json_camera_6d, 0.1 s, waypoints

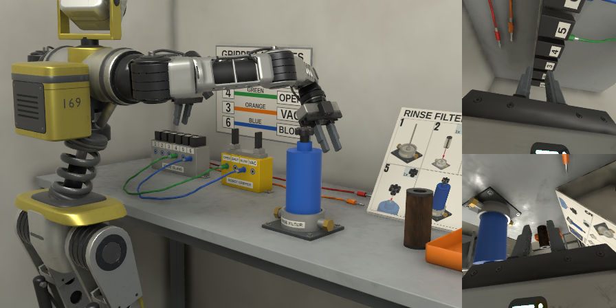R 262 -19 1751, 30 90 -33, 86 -10 50, 29. L -168 -110 2230, -23 88 42, -75 12 -65, 24. Base. Camera 475, 0 -98 -18
{"right": {"position": [0.262, -0.019, 1.751], "rotation": [-0.420, 0.434, 0.797, 0.858, -0.096, 0.505], "gripper": 0.029}, "left": {"position": [-0.168, -0.110, 2.230], "rotation": [0.620, 0.466, -0.632, -0.751, 0.118, -0.650], "gripper": 0.024}, "base": [0.000, 0.000, 0.000]}

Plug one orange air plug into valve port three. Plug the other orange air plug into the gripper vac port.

{"right": {"position": [0.262, -0.019, 1.752], "rotation": [-0.420, 0.434, 0.797, 0.857, -0.097, 0.505], "gripper": 0.029}, "left": {"position": [-0.168, -0.110, 2.230], "rotation": [0.619, 0.466, -0.632, -0.751, 0.118, -0.649], "gripper": 0.024}, "base": [0.068, 0.000, -0.005]}
